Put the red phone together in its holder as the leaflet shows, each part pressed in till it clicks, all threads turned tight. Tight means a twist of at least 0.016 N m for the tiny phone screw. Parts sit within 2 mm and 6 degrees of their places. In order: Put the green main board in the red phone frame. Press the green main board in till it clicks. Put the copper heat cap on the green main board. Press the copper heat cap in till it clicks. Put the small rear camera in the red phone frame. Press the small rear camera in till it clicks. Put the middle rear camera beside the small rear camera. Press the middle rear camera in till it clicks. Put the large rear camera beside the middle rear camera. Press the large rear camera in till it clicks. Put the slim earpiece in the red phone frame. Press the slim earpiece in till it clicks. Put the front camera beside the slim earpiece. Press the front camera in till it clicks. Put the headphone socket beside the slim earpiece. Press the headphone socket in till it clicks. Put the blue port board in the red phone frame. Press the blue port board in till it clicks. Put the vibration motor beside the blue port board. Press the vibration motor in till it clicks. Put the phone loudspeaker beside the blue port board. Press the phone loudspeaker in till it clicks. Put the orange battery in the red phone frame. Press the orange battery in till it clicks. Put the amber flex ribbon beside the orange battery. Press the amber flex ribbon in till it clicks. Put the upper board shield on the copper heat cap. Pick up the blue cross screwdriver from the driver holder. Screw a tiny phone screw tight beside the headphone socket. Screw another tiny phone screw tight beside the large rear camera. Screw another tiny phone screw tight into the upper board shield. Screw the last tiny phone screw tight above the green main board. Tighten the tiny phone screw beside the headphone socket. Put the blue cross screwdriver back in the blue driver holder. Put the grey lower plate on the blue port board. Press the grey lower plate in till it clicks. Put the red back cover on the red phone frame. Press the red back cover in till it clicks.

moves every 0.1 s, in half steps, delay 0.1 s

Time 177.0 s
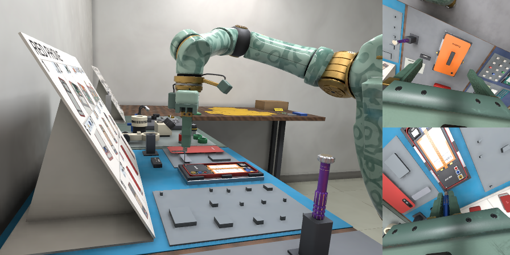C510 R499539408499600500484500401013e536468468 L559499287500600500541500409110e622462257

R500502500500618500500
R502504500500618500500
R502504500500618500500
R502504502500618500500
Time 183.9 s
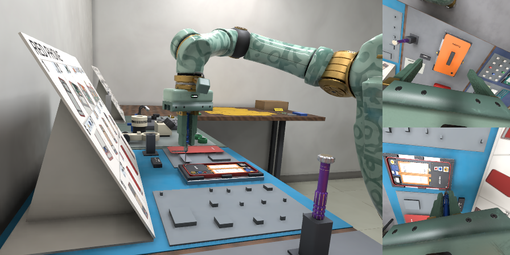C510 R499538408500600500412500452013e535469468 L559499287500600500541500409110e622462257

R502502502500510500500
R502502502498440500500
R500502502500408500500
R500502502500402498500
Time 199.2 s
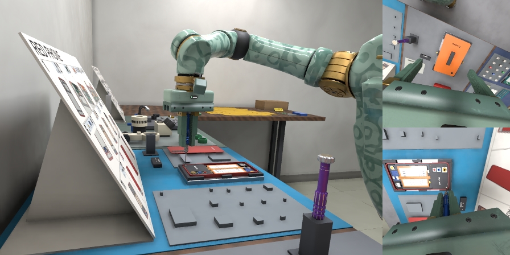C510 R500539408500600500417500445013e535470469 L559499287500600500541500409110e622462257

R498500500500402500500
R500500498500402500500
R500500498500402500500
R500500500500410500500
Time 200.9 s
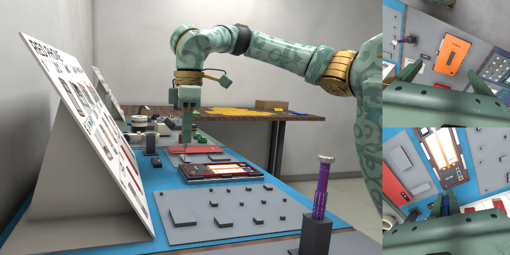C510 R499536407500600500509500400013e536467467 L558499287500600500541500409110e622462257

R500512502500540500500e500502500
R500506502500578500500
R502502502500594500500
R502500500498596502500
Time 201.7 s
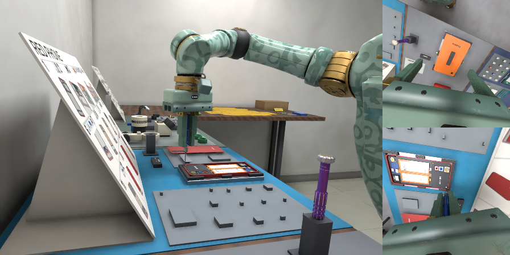C510 R499539408500600500414500448013e535469468 L558499287500600500541500409110e622462257

R502500502498516500500e500496502
R502500502500444500500
R500500502500410500500
R498500500500404500500
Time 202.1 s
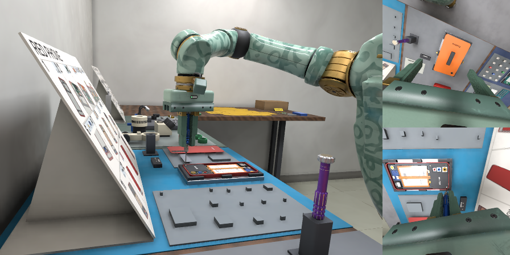C510 R500539408500600500416500445013e536469468 L559498287500600500541500409110e622462257

R498500498500402500500
R500500498500402500500
R500500498500402500500
R502500500500410500500
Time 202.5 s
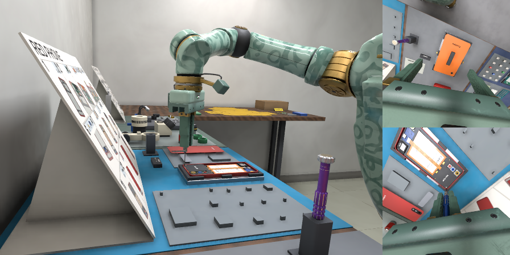C510 R499539408500600500475500403013e535468468 L559499287500600500541500409110e622462257

R502500500500444500500
R502500500498478500500
hold
hold
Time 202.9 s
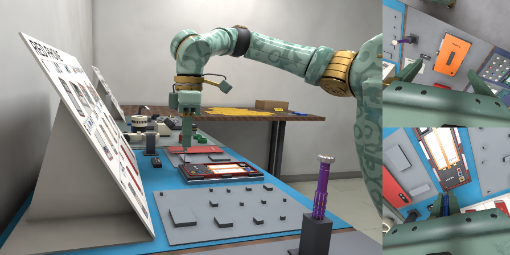C510 R499539408500600500509500400013e536468468 L559499287500600500541500409110e622462257

R502494500
R502488500
R502484500
R500484500
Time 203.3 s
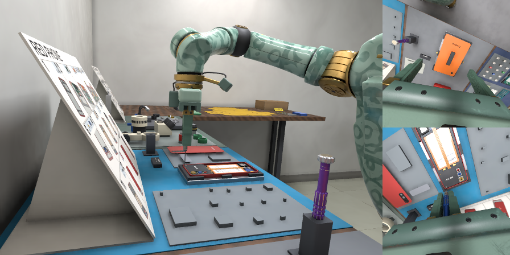C510 R499537407500600499509499400013e536468468 L558499287500600500541500409110e622462257

R500490500
hold
hold
R500506502
R500514502502508500500
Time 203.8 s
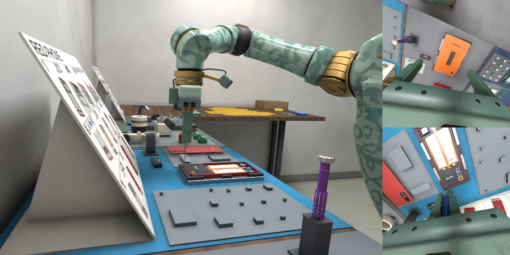C510 R499536407500600499509499400013e536467468 L558499287500600500541500409110e622462257

R500512502502542500500e499498496
R500506500500578500500
R502502500500594502500
R502500502500596502500
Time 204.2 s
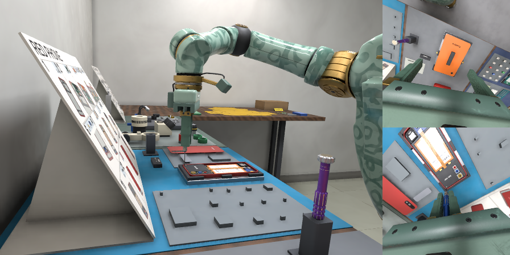C510 R499538408500600500479500402013e536467467 L558499287500600500541500409110e622462257

R502498500498596500500
R502500500498598500500
R502500500500598500500
R502498500500584500500
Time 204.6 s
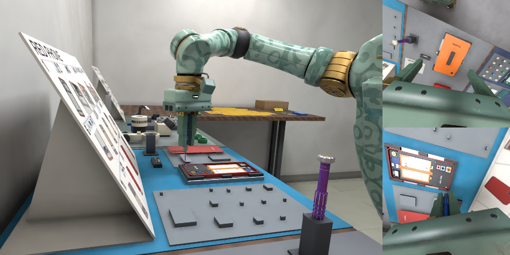C510 R499539408500600500419500441013e535469468 L558499287500600500541500409110e622462257

R502498502500516500500
R502500502500444500500
R500500502500410500500e500490498
R500498500500404500500
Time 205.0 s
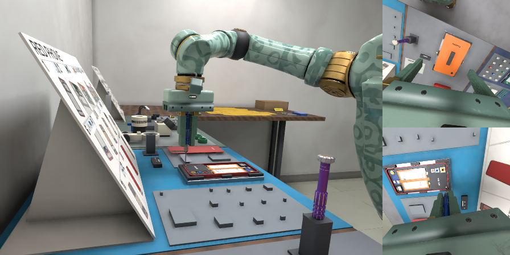C510 R499539408500600500412500453013e535470469 L558499287500600500541500409110e622462257

R500500500500402500500
R500500500500402500500
R500500500500404500500
R500498500500410500500
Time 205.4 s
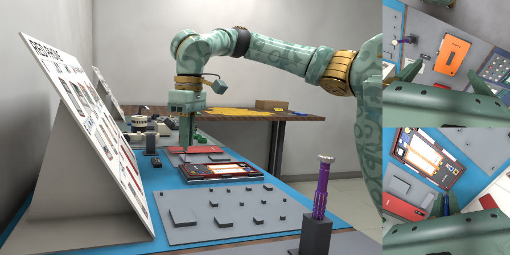C510 R499539408500600500466500406013e536468468 L559499287500600500541500409110e622462257

R502498500500442500500
hold
hold
hold
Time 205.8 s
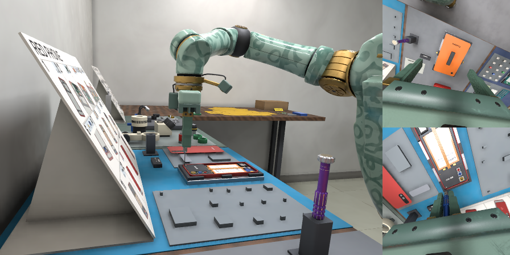C510 R499539408500600500508500400013e536468468 L558499287500600500541500409110e622462257

R500494500
R500488500
R502484500
R502484502
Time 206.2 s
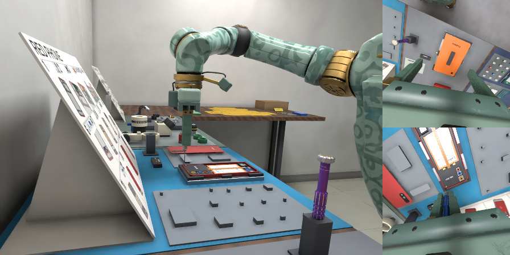C510 R499537407500600500508500400013e536467468 L558499287500600500541500409110e622461257

hold
hold
hold
R502506500
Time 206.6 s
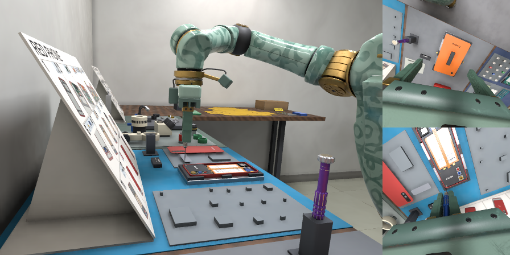C510 R499536408500600500508500400013e536467468 L558499287500600500541500409110e622461257

R502514500500506500500
R502514500500540500500e500502500
R500508502500576500500
R500500500500592500500
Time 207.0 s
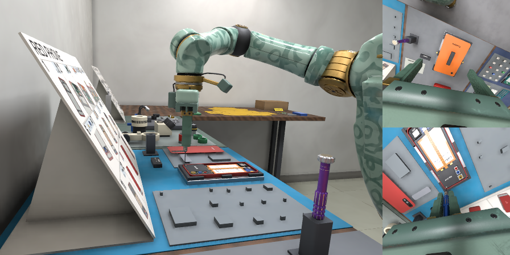C510 R499538408500600500487500401013e536467468 L558499287500600500541500409110e622462257

R500500500500596500500
R502500500500598500500
R502500500500598502500
R502498500500596502500
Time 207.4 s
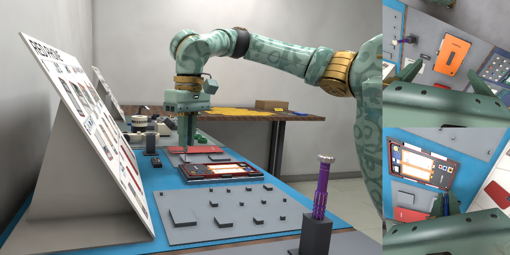C510 R499539408500600500425500434013e535469468 L558499287500600500541500409110e622462257

R504498501500584500500
R504500501500516500500e500496502
R502500502500444500500
R500498502500408500500
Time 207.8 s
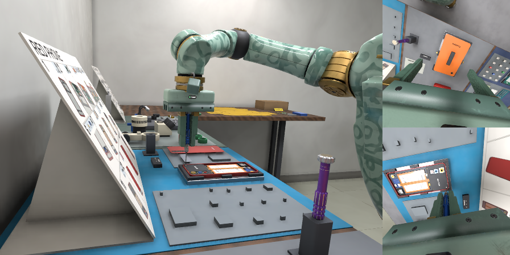C510 R500539408500600500408500460013e535470468 L558498287500600500541500409110e622462257

R498500500500402500500
R498500500500404500500
R500500498500404500500
R500500498500402500500
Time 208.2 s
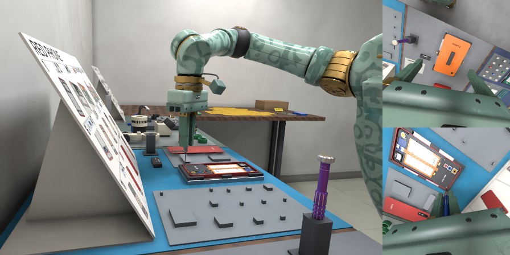C510 R499539408500600500457500410013e536469468 L559499287500600500541500409110e622462257

R500500498500408500500
R502500500498442500500
hold
hold
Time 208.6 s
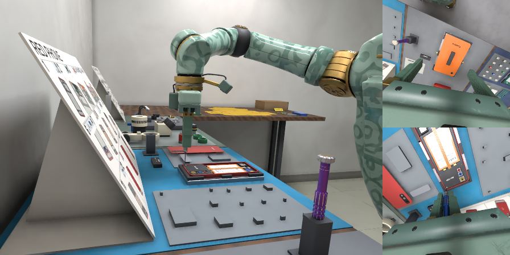C510 R499539408500600500509500400013e536468468 L558499287500600500541500409110e622462257

hold
R500494498e501490494
R500488498e501490496
R502484500500500500500
